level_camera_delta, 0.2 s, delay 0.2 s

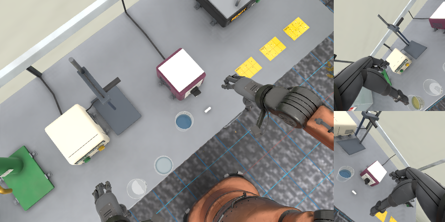R 198 728 192, 0 100 0, -65 0 76, 81, tips 13 -10 103, 18 89 104, 3 90 105, -11 90 102. L -138 717 -92, 0 100 0, 65 0 -76, 81, tips 13 10 103, 18 -89 104, 3 -89 105, -11 -90 102. Camera 1074, -1 98 20, 100 1 0

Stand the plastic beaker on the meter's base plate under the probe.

R476534518493509517500 L500501500
